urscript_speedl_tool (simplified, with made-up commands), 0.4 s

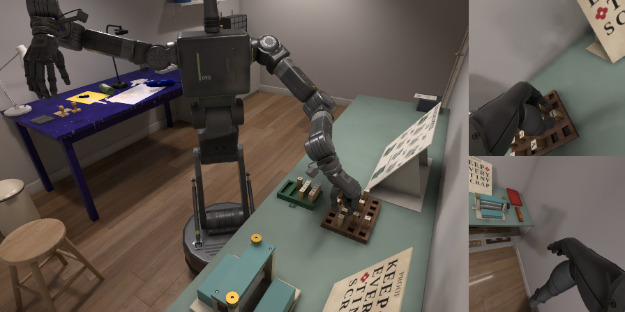R -500 243 797, 0 100 0, 13 0 -99, 96, tips 15 -12 123, 21 106 124, 4 106 125, -13 107 122, -28 104 102. L 322 639 695, 0 100 0, -82 0 57, 9, tips 15 -29 124, 15 -64 126, 6 -43 74, -10 -40 66, -22 -40 59. Base. Camera 722, -2 52 85, 100 3 0

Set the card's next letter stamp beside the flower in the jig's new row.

right: speedl(in_tool([0.000, 0.000, 0.000, 0.00, 0.00, 0.00]), a=5)
right: rq_move(0)
right: set_thumb([0.000, 0.000, 0.000])
right: set_index([0.000, 0.000, 0.000])
right: set_middle([0.000, 0.000, 0.000])
right: set_ring([0.000, 0.000, 0.000])
right: set_little([0.000, 0.000, 0.000])
left: speedl(in_tool([-0.002, 0.001, 0.050, 0.00, 0.00, 0.00]), a=5)
left: rq_move(229)
left: set_thumb([0.000, 0.000, 0.000])
left: set_index([0.000, 0.000, 0.000])
left: set_middle([0.000, 0.000, 0.000])
left: set_ring([0.000, 0.000, 0.000])
left: set_little([0.000, 0.000, 0.000])
set_base([0.000, 0.000, 0.000])
